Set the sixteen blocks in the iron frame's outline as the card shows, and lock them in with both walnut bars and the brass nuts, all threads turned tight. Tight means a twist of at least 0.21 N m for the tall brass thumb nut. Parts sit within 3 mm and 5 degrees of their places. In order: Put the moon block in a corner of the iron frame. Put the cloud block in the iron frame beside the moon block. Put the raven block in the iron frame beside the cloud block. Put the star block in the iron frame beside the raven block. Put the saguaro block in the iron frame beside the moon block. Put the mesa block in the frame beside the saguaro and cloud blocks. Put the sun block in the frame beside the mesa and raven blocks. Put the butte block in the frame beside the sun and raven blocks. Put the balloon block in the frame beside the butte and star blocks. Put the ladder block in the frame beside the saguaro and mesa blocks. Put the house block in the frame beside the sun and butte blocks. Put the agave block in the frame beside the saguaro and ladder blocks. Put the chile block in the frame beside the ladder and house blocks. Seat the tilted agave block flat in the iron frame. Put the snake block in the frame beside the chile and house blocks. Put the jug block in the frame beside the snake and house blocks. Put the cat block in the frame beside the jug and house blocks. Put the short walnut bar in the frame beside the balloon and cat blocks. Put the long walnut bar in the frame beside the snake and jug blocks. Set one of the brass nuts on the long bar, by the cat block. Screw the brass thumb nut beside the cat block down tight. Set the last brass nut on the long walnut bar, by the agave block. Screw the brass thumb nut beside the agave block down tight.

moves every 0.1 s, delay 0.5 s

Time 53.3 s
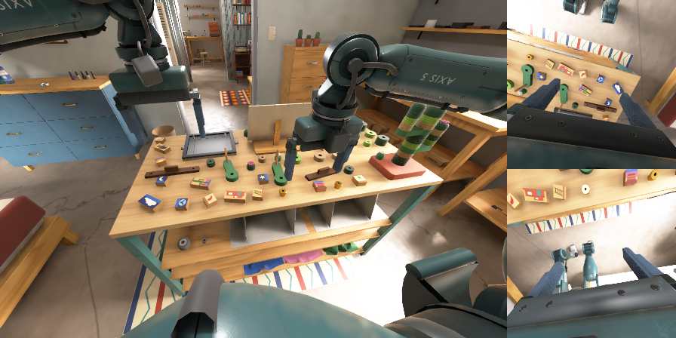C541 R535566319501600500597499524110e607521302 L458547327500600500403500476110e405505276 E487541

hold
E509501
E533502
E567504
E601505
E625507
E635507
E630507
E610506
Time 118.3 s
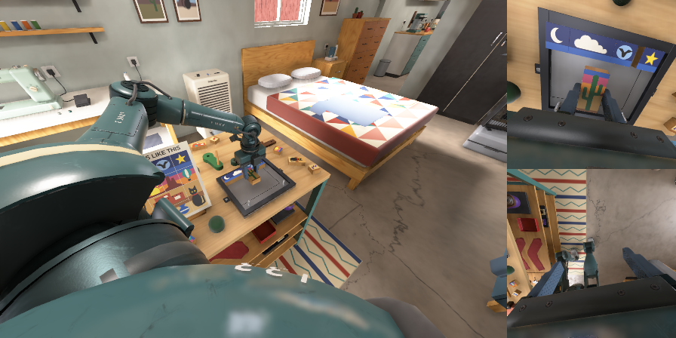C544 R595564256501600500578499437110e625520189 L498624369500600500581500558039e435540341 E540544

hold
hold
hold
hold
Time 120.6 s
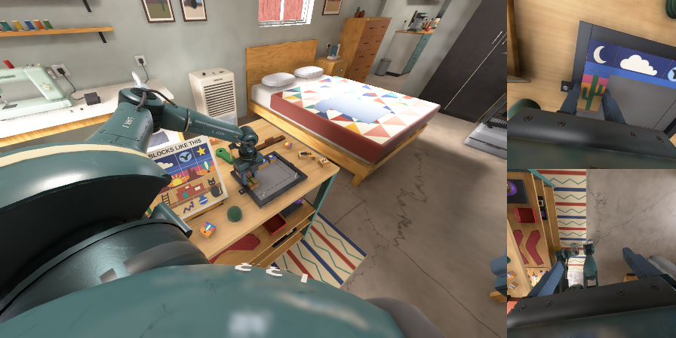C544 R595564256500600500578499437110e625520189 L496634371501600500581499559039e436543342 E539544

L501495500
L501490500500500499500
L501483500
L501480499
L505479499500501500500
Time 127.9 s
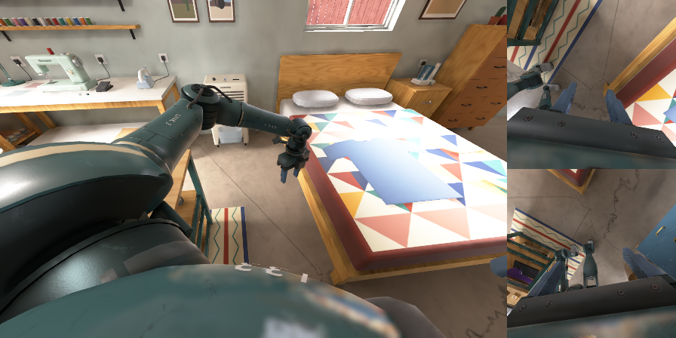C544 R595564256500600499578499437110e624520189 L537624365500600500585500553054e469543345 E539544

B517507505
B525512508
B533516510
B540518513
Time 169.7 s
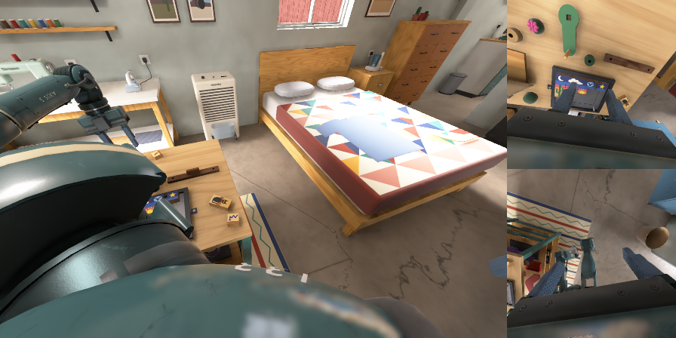C544 R595565256500600500578499437110e621520187 L392588364515598491591489540054e385539294 E539544

B433535482
B433535483
B433535483
B433534483
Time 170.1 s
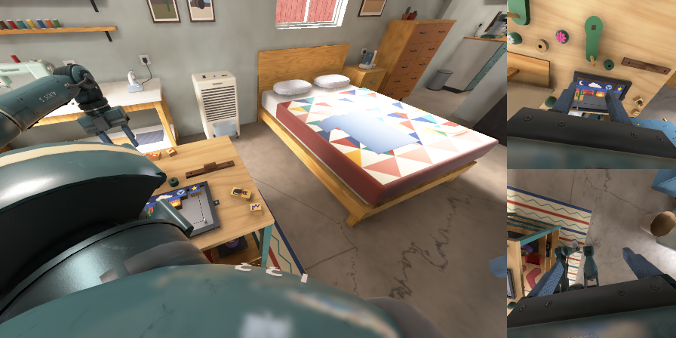C544 R595565256500600500578500437110e624520189 L392588364515598491591489540054e387539294 E539544

B434534482
B435534482
B437533483
B439532484
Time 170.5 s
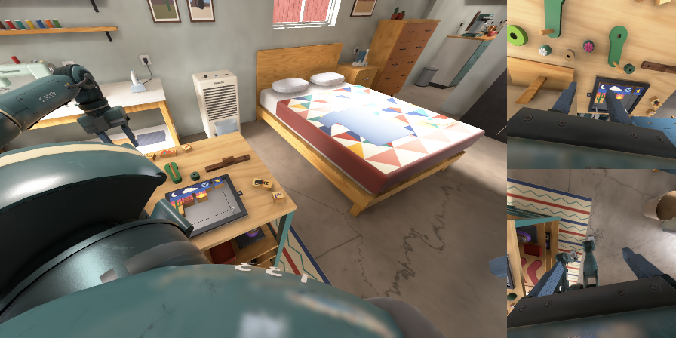C544 R595565256500600500578499437110e625520189 L392588364516598491591489540054e388539295 E539544

B441531485
B443529485
B446527486
B450526487
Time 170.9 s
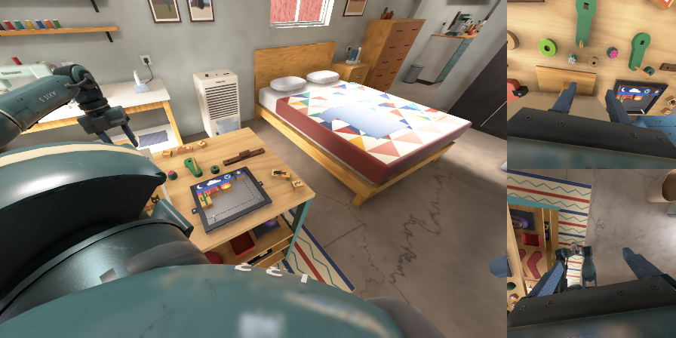C544 R595565256500600500578499437110e625520189 L392588364516598491591489540054e388539295 E539544

B454524488
B457522488
B461520490
B466517491
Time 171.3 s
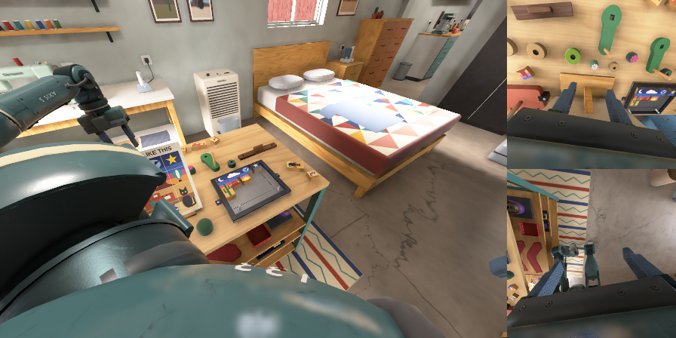C544 R595565256500600500578499437110e625520189 L392588364516598491591489540054e388539294 E539544

B472514493
B476512494
B481510495
B486507496
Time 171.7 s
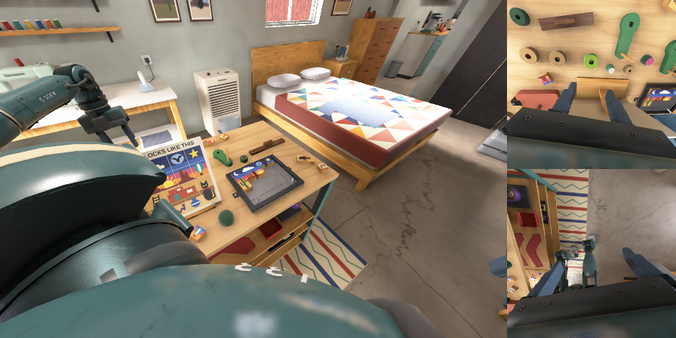C544 R595565256500600500578499437110e625520189 L392588364516598491591489540054e388539294 E539544

B492504498
hold
hold
hold
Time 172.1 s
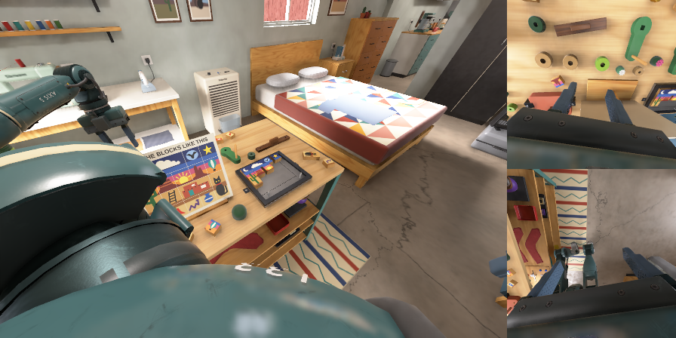C544 R595565256500600500578499437110e625520189 L392588364516598491591489540054e388539294 E539544

hold
hold
L497505494499497500500
L495512486498494499500
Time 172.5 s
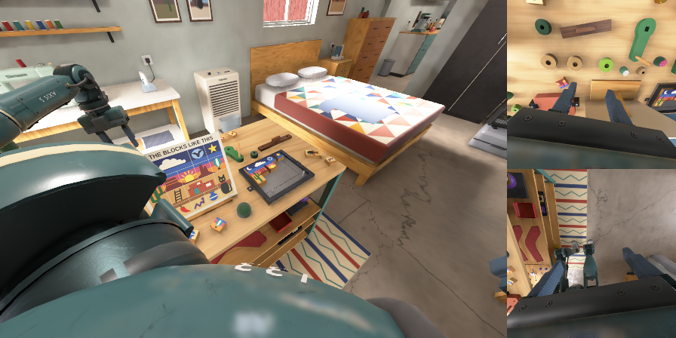C544 R595565256500600500578499437110e625520189 L392588364516598491591489540054e388539295 E539544

L492522474496488498500
L490530463494483497500
L490538453492478496500e492508464
L491543447490475496500e493510462
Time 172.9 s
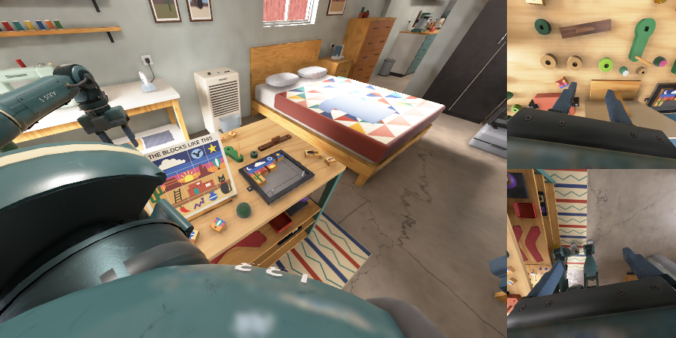C544 R595565256500600500578499437110e625520189 L392588364516598491591489540054e388539294 E539544

L493544448489476496500e496511466
L495542453490478497500e498509471
L498535464492483498500e500508478
L498527475494489499500
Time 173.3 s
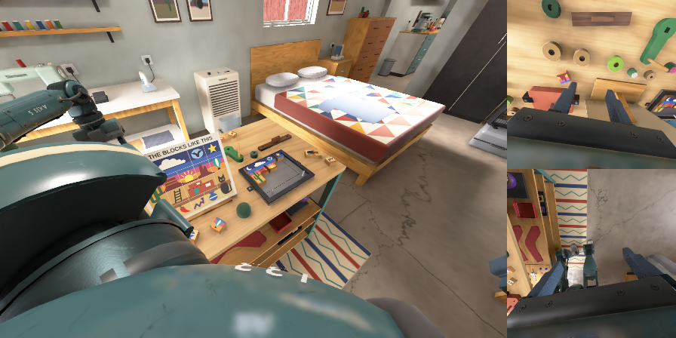C544 R595565256500600500578499437110e625520189 L389595357519598489585490552054e385539286 E539544

L499516488497494500500
L499508496
hold
L500500500
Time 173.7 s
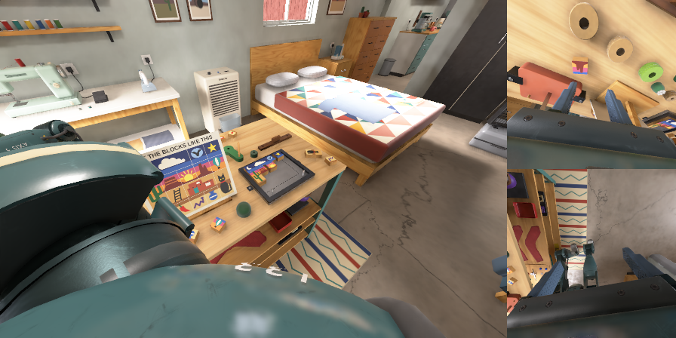C544 R595564256500600500578499437110e625520189 L386615333530594483559496581054e383543271 E539544

hold
hold
hold
L500508501
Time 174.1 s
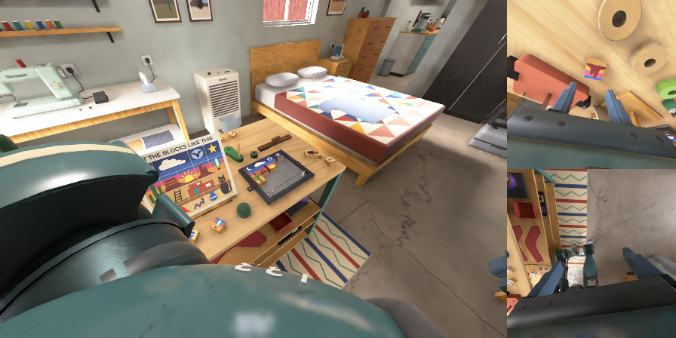C544 R595565256500600500578499437110e625520189 L386624326533593482549500587054e383546268 E539544

L500516501
L500523501
L500526501500501500500
L500523500e502513506
L500518500500500500500
L499512500
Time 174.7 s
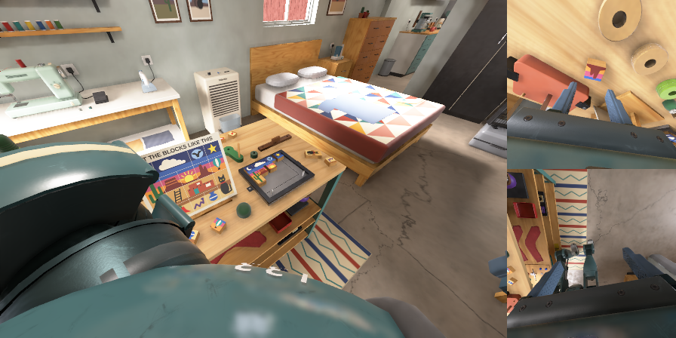C544 R595565256500600500578499437110e625520189 L385625326532593482549500587054e383546268 E539544

L499506500
hold
hold
hold
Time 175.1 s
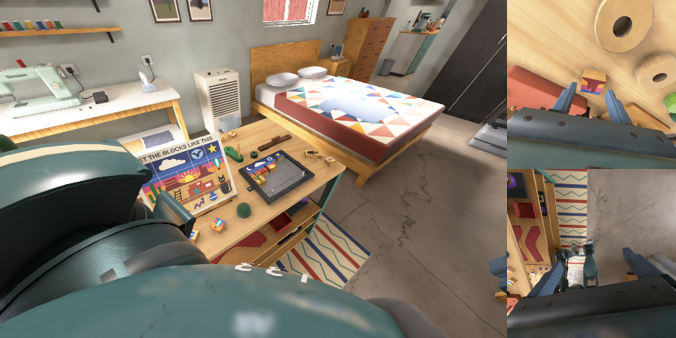C544 R595565256500600500578499437110e625520189 L386635326532593481550500586054e384550271 E539544

L500500500500500500475
hold
hold
hold
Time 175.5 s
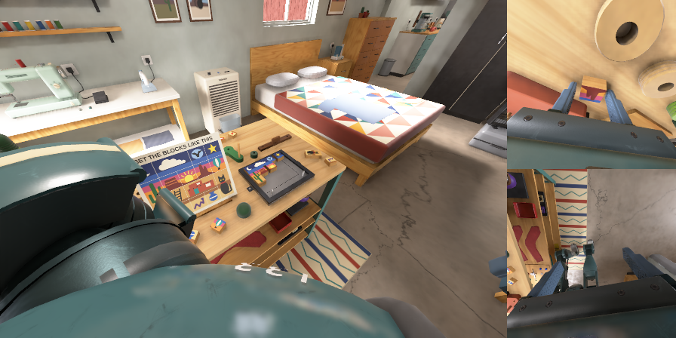C544 R595565256500600500578499437110e625520189 L385638326533593481550500587054e384552272 E539544

hold
hold
L500497501
L500493501
L500486501
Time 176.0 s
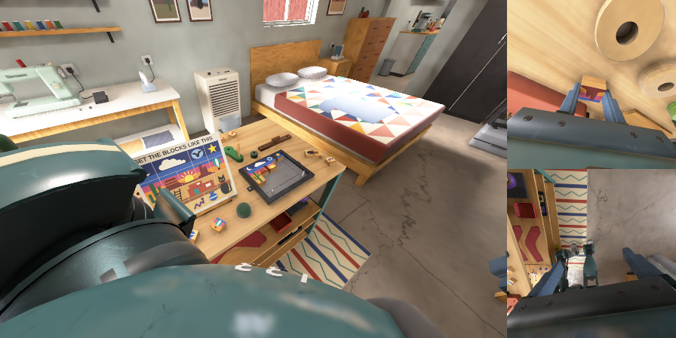C544 R595565256500600500578499437110e625520189 L385638326533593481550500587039e384552272 E539544

L500478500
L500474500
L501472501500501500500e499491492
L503474507502505500500e499493497
L505477517505510499500
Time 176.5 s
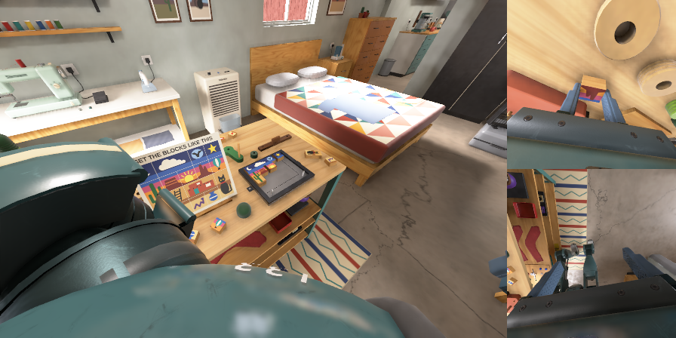C544 R595565256500600500578499437110e625520189 L385637326532593481550500587039e384551272 E539544

L511479529508517499500
L516481542511525500500
L522483549514531501500e503500532
L526483553515533501500e506504536
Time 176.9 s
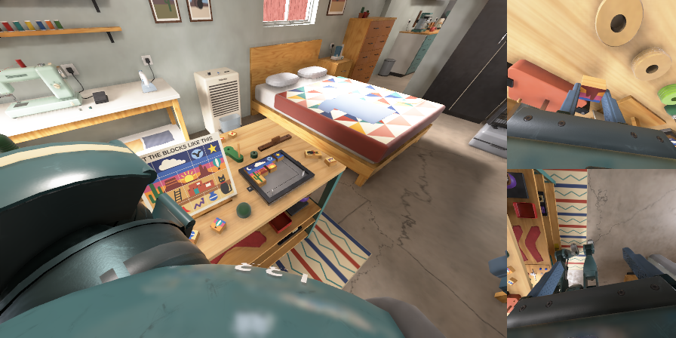C544 R595565256500600500578499437110e625520189 L385626327532593481550500586039e383547269 E539544

L530483552514534501500e508501537
L533483552513534502500e511496541
L536485549512534503500e513498540
L539483547512533503500e515496539
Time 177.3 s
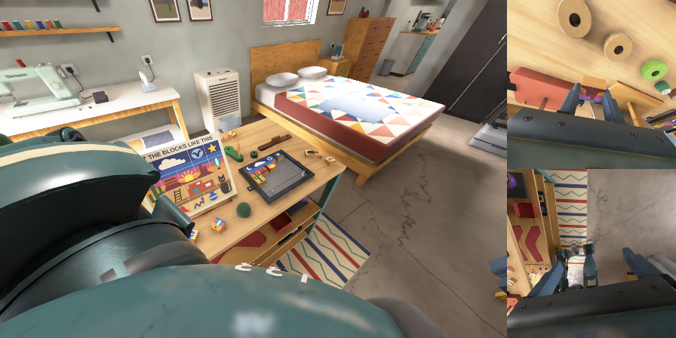C544 R595565256500600500578499437110e625520189 L390617338529595484570491571039e384544275 E539544

L542484544511533503500e517495538
L545484542510532504500
L547484539509532505500
L549484536509532505500
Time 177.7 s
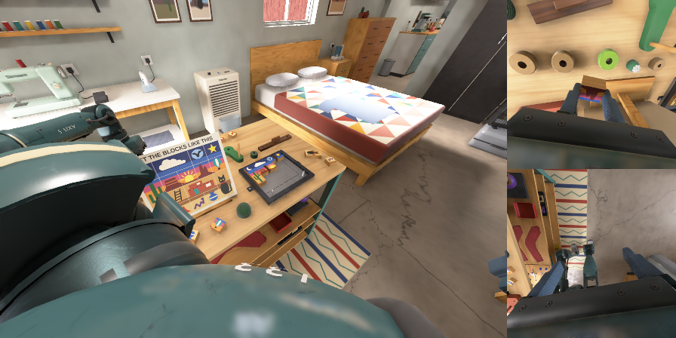C544 R595565256500600500578499437110e625521189 L402610361520597491595482526039e387545291 E539544

L551485533508531506500
L552485531507531506500
L554485527506530506500
L556485524506530507500e538489530
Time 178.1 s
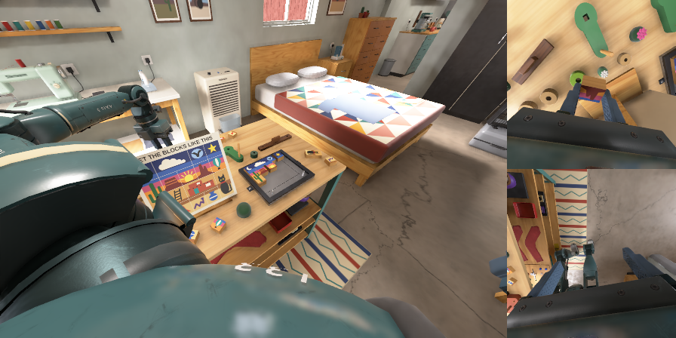C544 R595565256500600500578499437110e625520189 L417603378514599498597486481039e394542308 E539544

L554486521505528507500
L548487518504525506500
L537491512503519505500
L525494508502513504500
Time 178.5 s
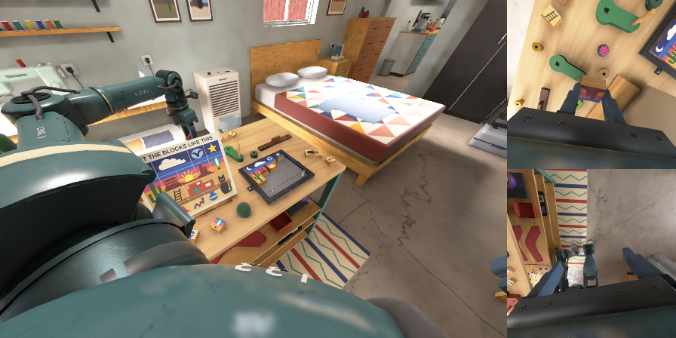C544 R595565256500600500578499437110e625520189 L441596395505600506575500434039e406538324 E539544

L514496504501507502500
hold
hold
hold
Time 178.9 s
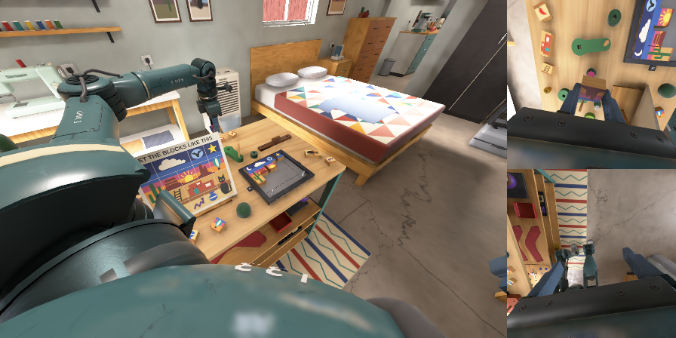C544 R595565256500600500578499437110e624520189 L463590404499599511541511410039e422535335 E539544

B504498500
B514495499
B523492498
B523492498
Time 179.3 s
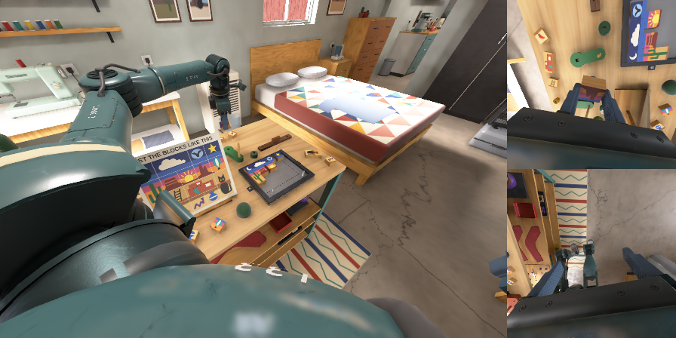C544 R595565256500600500578499437110e625520189 L470588406497599513529514405039e428533338 E539544

hold
hold
hold
hold
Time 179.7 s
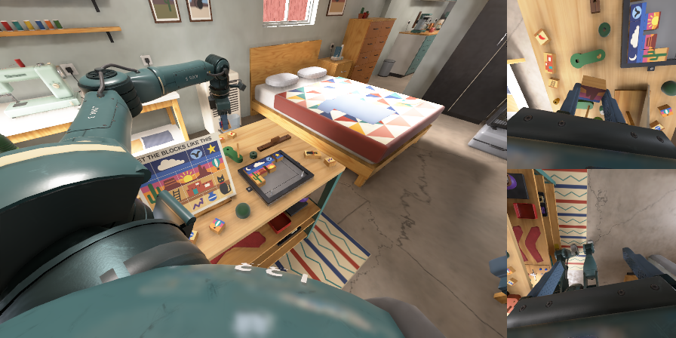C543 R595565256501600500578499437110e625520189 L471588406497599514529514405039e429534339 E540544

hold
hold
hold
hold
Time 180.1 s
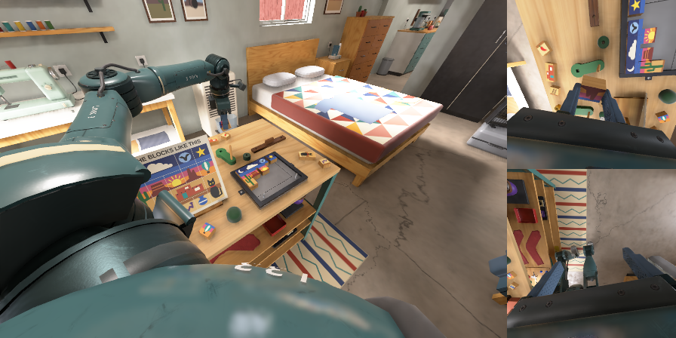C544 R595565256500600499578500437110e624520189 L470588406496599513529514405039e428533338 E539544

hold
L506503499500503501500
L512508498501508502500
L524515497502515505500
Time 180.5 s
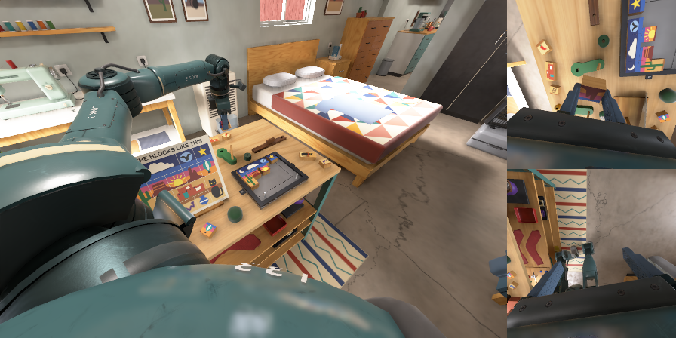C544 R595565256500600500578499437110e624520189 L470588406497599513529514405039e428533338 E539544

L534521496502522507500
L542526494502527509500
L547529492502530510500
L549530490502532511500
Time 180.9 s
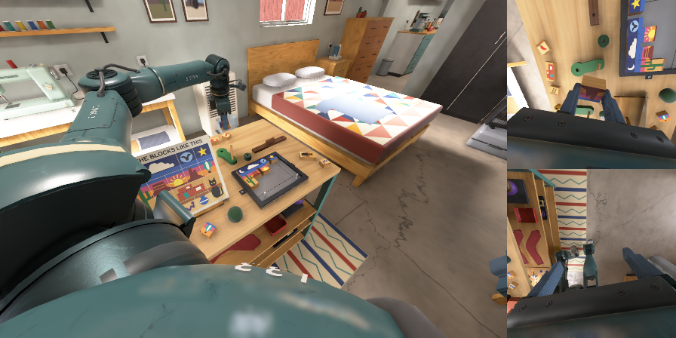C544 R595565256500600500578499437110e625520189 L471589406497599513528514405039e428534338 E539544

L549530488501532512500
L548530486500531512500
L547530484500531513500
L542529484499528512500
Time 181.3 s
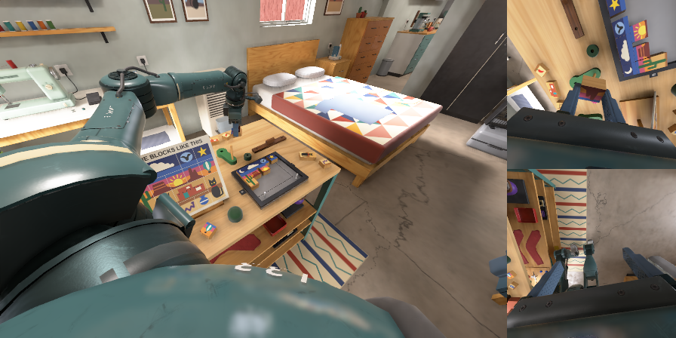C544 R595565256500600500578499437110e625520189 L484597405492598518498518402039e436535342 E539544

L538527485499525511500
L527522489499518508500e532508497
L517517492499511505500
L508511496500505502500
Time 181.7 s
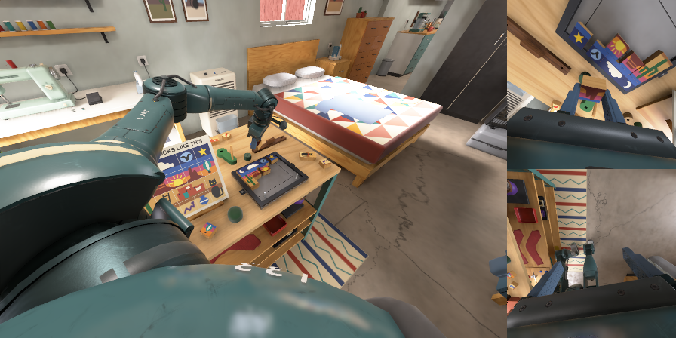C544 R595565256500600500578499437110e625520189 L505610400484596524450514414039e454539345 E539544

L503506499500502501500
hold
hold
hold
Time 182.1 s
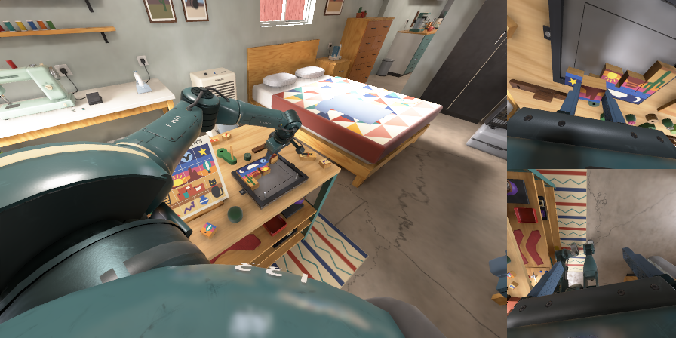C544 R595565256500600500578499437110e624520189 L521621394479593530422502437039e470544345 E539544

hold
hold
L503505504
L505511507
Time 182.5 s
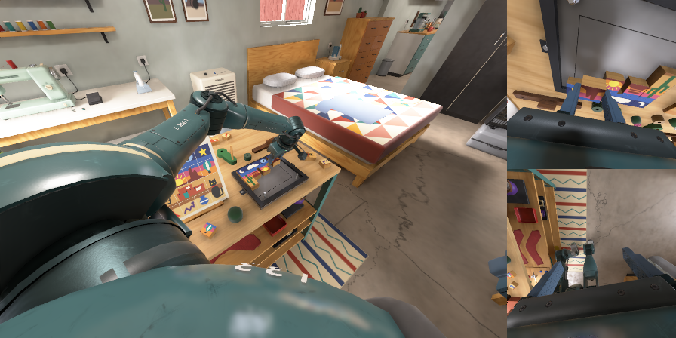C544 R595565256500600500578499437110e625520189 L523625393478593530419500441039e473546344 E539544

L504517505
L501518502
L500516500
L499512500
L495508497
L491504495
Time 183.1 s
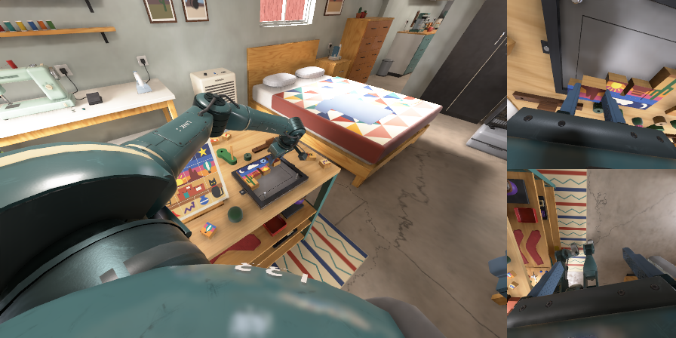C544 R595565256500600500578499437110e625520189 L524627394478593530419500441039e476548344 E539544

L491502497
L493502501
hold
hold
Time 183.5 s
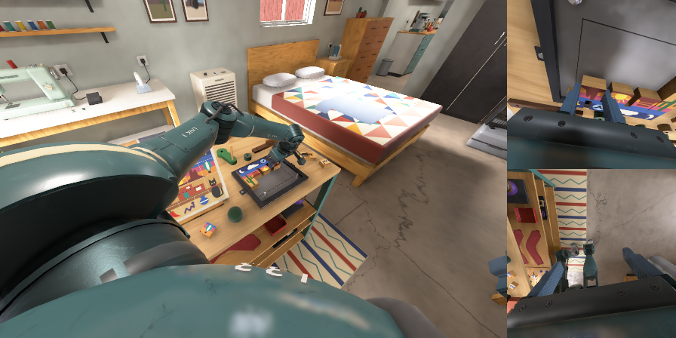C544 R595565256500600500578499437110e625520189 L524633395478593530419500441039e478552343 E539544

hold
L499501500500500500510
L500501500500500500505
hold
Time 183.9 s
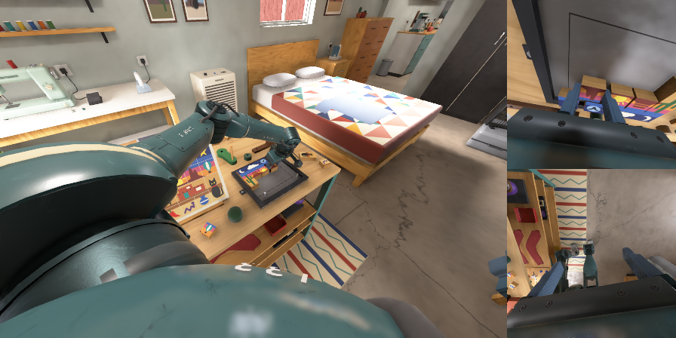C544 R595565256500600500578499437110e625520189 L521635394478593530419500441039e475551343 E539544

hold
L500497500
L500493500
L499487500
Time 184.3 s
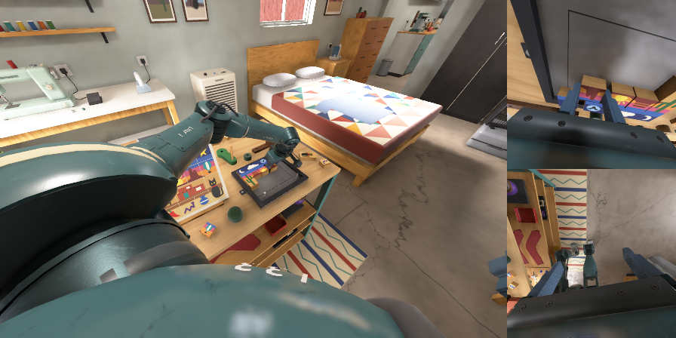C544 R595565256500600500578499437110e625520189 L521635394478593531419500441044e474551343 E539544

L500482500
L499480499
L499481497499502500500
L495484490497505500510
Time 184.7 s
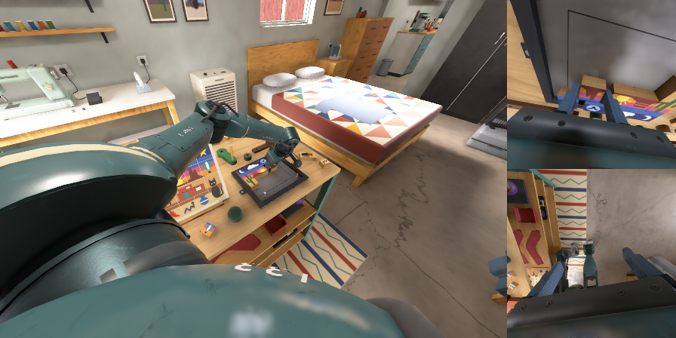C544 R595565256500600500578499437110e625520189 L521634394478593530419500441044e474551343 E539544

L490489480494511501500
L483495467491517502500
L477500455488524501500
L474502447487528500500
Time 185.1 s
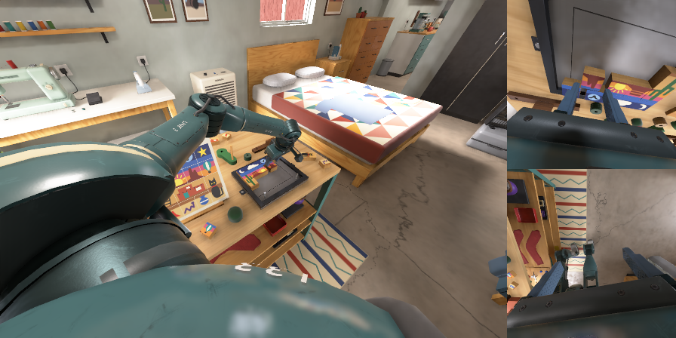C544 R595565256500600500578499437110e625520189 L520627394478593531419500442044e472547344 E539544

L471502443486531500500
L471503441486532499500e455495492
L470503440487533498500e456496489
L472503444488531497500
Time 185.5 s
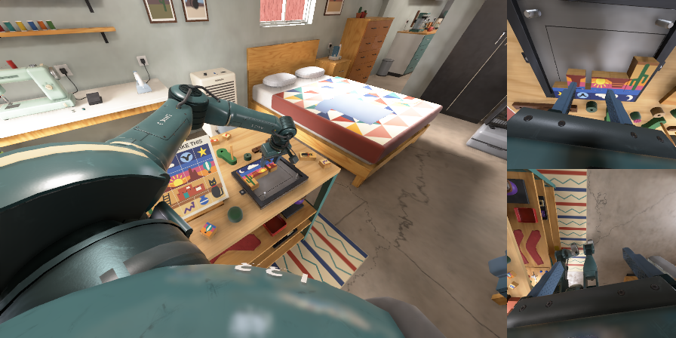C544 R595565256500600500578499437110e625520189 L517623386481595526411495455054e462543346 E539544

L475502450490528496500
L481502460492522497500
L487502473495515498500
L493501486497508499500
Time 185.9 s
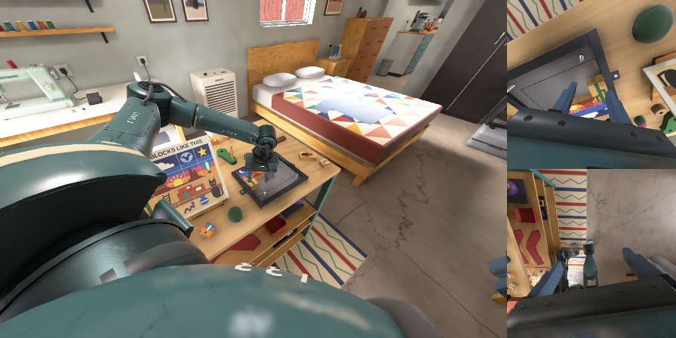C544 R595565256500600500578499437110e625520189 L504624359492599512400491505054e442541343 E539544

L497501494
hold
L500500500
L500500501500500500500
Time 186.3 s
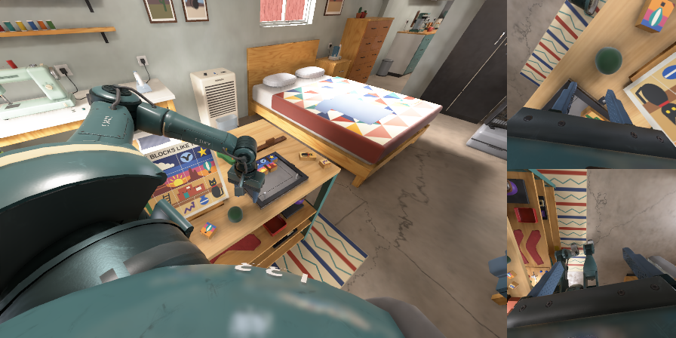C544 R595565256500600500578499437110e625520189 L494624340499600502409499542054e426541338 E539544

hold
hold
B496501500
B485504500
B470508500
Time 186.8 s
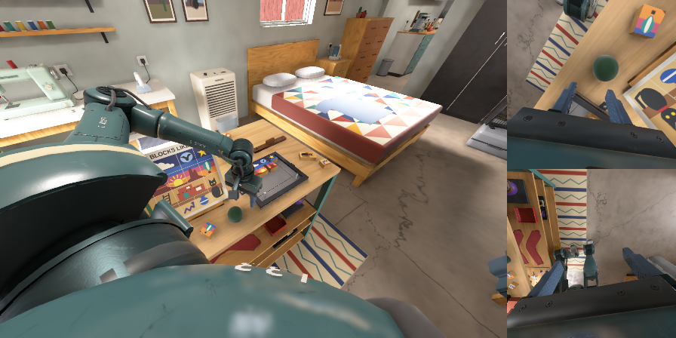C544 R595565256500600500578499437110e625520189 L493625337500600500411500546054e424541336 E539544

B456512500
B448514500
B445515500
B449514500
B457511500
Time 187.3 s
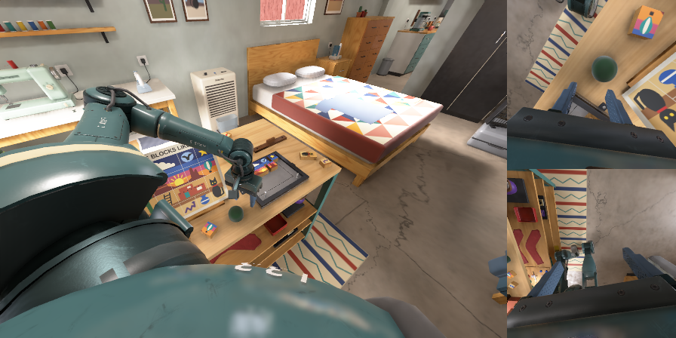C544 R594565256500600499578499437110e623520188 L493625337500600500411500546054e422541335 E539544

B470508499
B486504499
hold
hold
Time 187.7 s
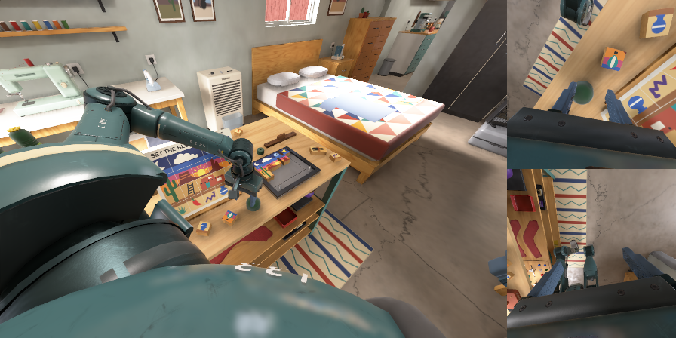C544 R595565256500600500578499437110e625520189 L493625337500600500411500546054e424541336 E539544

hold
hold
hold
hold
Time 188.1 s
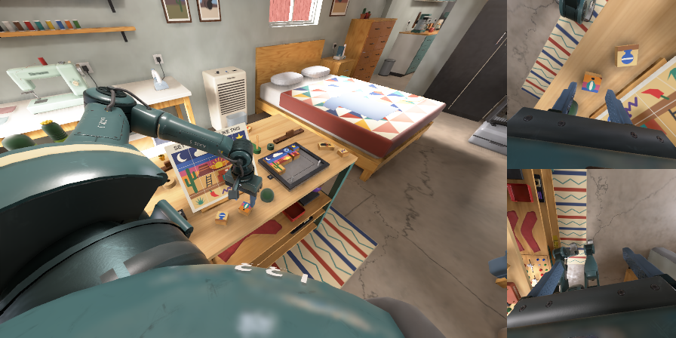C543 R595565256501600500578499437110e625521189 L493625338500600500411500546054e424541337 E540544

L499507502
L499514503500501500500
L499521502
L500523501
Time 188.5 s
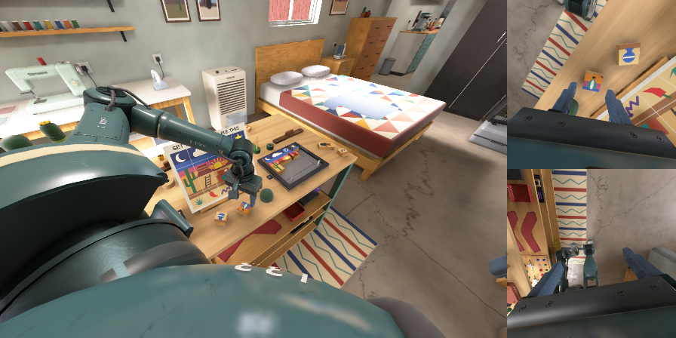C544 R595565256500600500578499437110e625520189 L493625337500600500411500546054e424541336 E539544

L500521500
L500516500
L500510500
L500505500
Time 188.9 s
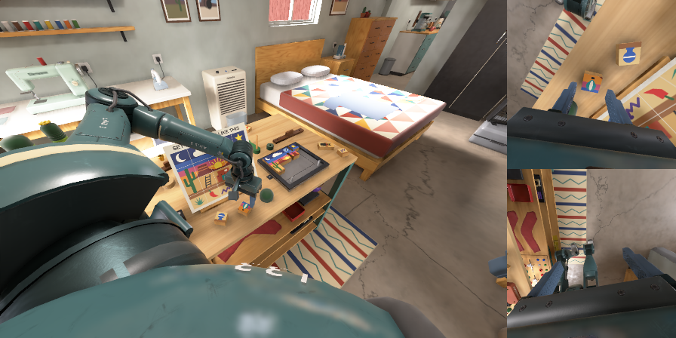C544 R595565256500600500578499437110e625520189 L493628338500600500411500546054e424542337 E539544

hold
hold
hold
L500500500500500500476
